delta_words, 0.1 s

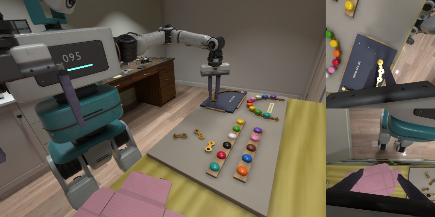R -260 168 250, 0 100 0, 72 0 69, 128. L 231 348 748, 0 100 0, -99 0 12, 20. Base. Camera 1221, -5 47 88, 99 10 0

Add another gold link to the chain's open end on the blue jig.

L left 1 up 16 near 1 B500500500
